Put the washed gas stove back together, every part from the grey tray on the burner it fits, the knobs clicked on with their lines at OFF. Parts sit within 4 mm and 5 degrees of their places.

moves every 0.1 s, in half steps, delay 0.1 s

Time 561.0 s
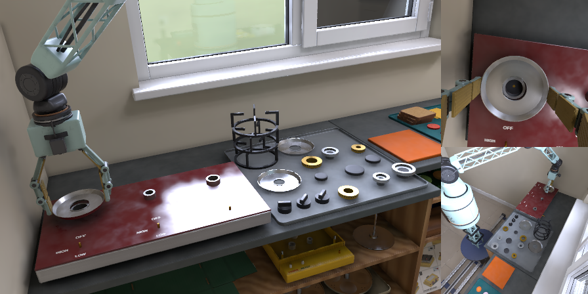C525 R395638471501600500595499531137e486484447

hold
R501502502500500500500
hold
R497500500
R497504497
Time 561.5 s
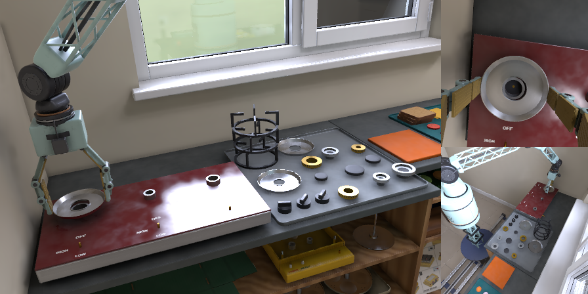C525 R395638471500600500595500531137e486483447

R499506496
R500508497501500502500
R499510498
R500514500
R500518500
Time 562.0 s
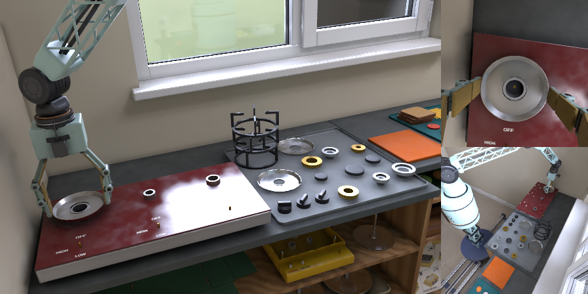C525 R395640471500600500595500531137e486484447

R500520500
R500516500
hold
hold
R500502500
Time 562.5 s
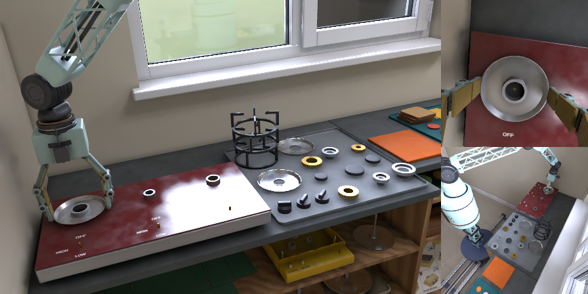C525 R395644471500600500595500531137e486487447

hold
R500502500500500500513
hold
hold
hold
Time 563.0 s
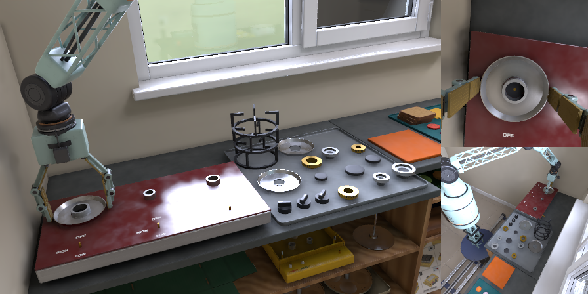C525 R395644471500600500595500531150e486487447

hold
hold
R504474499
R514452501
R543438508
R575448515
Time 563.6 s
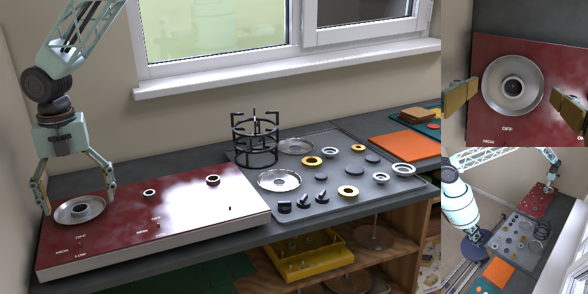C525 R397638471499600500595501531150e486482447

R602464522
R614476522497500497460
R617490522499500496460
R619496523499500496460
R620498522499500496460
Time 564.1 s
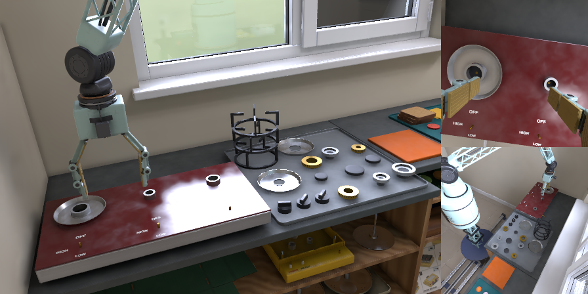C525 R427631477497600500595502531130e497453454

R619502523499500493460
R619500523499500493466
R617500522
R619502523
R619500523
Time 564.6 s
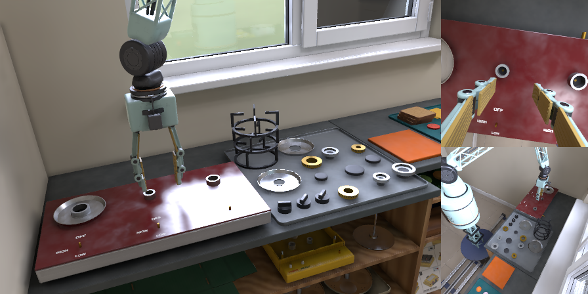C525 R454631482498600500595502531082e505442460

R619500523
R619500523
R620502522
R617502522
R617500522
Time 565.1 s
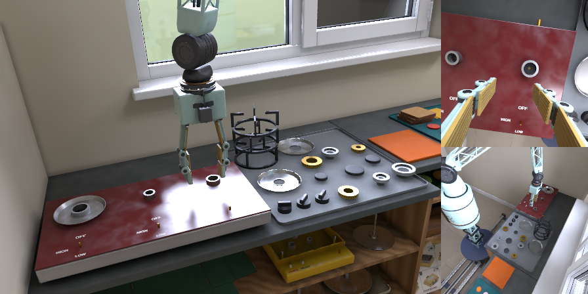C525 R484630488498600500595502531082e514433471

R616502523
R617502522
R617500522
R617500522
R617502522
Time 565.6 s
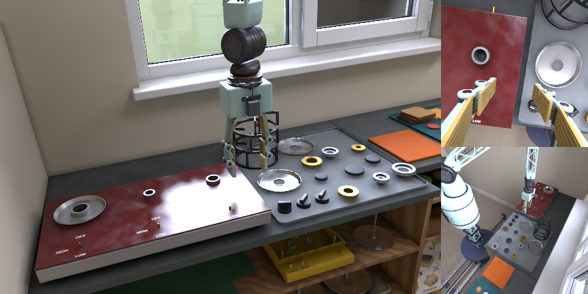C525 R518630494499600501595501531082e528428487

R616502520
R617500525
R620500525
R620502525
R619502523
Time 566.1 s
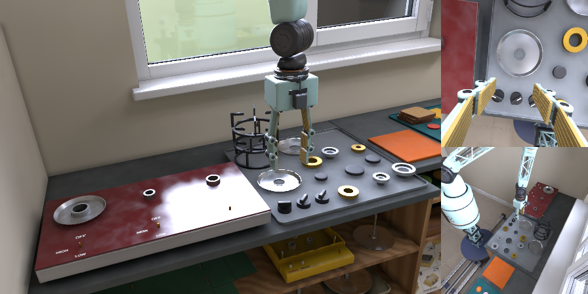C525 R545630499498600500595502531082e540428502

R619502523
R620502525
R620502525
R619500523
R617500525
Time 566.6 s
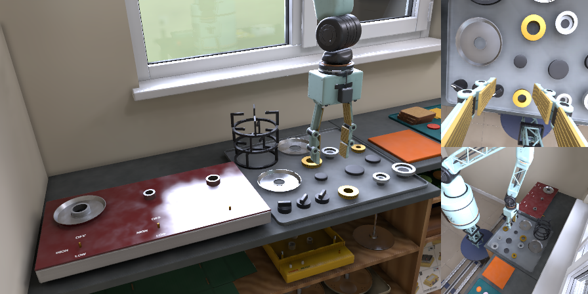C525 R575630505498600499595502531082e562430522

R620500525
R620502525
R620502525
R618504526
R620508525
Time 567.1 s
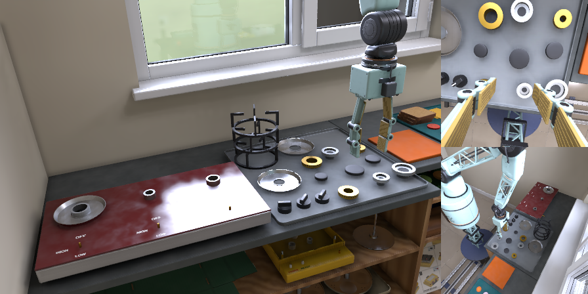C525 R605630511498600499595502531082e594432540

R616516523
R606534521
R589548519
R556556514
R525552508
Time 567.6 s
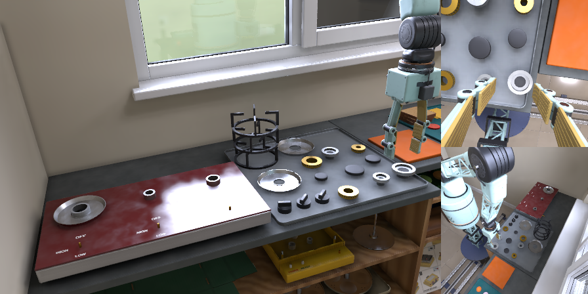C525 R632638516498600499595502531082e628439551

R503534503
hold
hold
R501500502
R501504502
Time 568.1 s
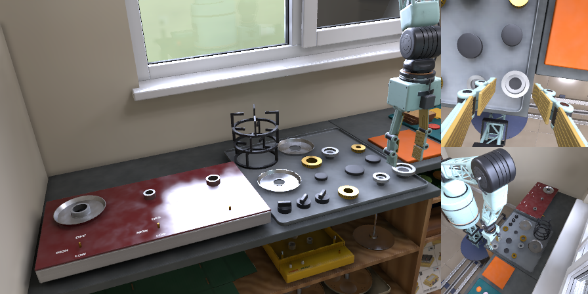C525 R633643516500600500595500531082e630447555

R501518502
R500536503
R500542503
R498536501500500500478
R500522500
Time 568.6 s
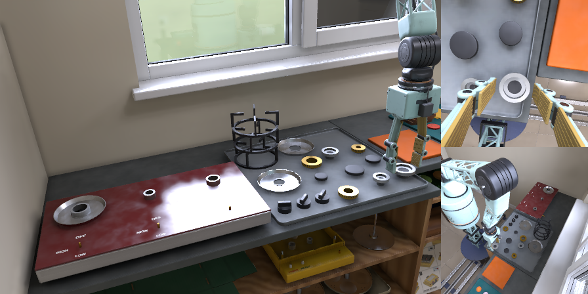C525 R633650517500600500595500531082e630454558

R500512500
hold
hold
hold
hold
R500478500500500500504
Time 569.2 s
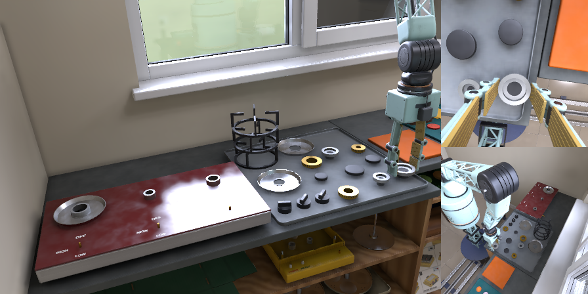C525 R633652517500600500595500531066e630457559

R497454500
R478434495
R453430490500500500500
R422444484
R402460480
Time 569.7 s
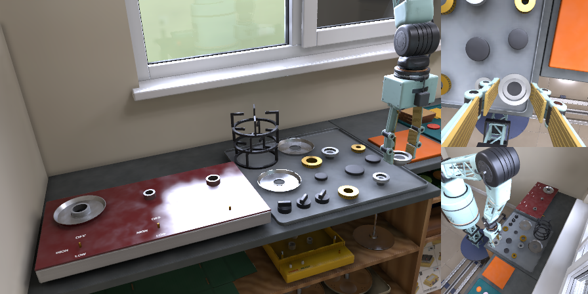C525 R627639516500600500595500531066e624444553

R390478480
R387486480
R387490480
R387494480
R387494480
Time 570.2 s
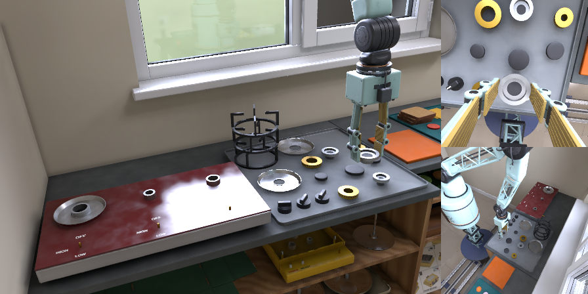C525 R599634510502600500595498531066e588436540

R387494477
R387494480
R387494480
R388494481
R388494481
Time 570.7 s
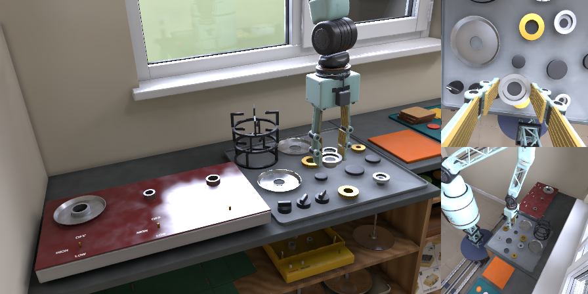C525 R570632504502600500595498531066e559432521

R388494481
R387494480
R385494481
R387494483
R389494483
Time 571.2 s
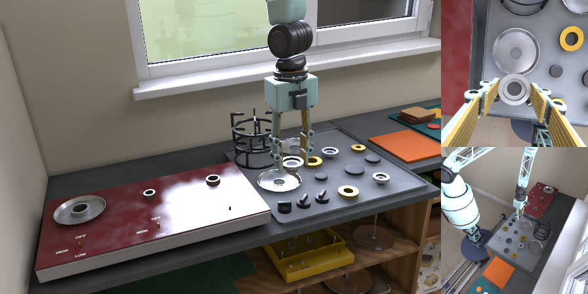C525 R540631498501600500595499531066e539428502

R389496483
R388496484
R388494484
R388494484
R385494481
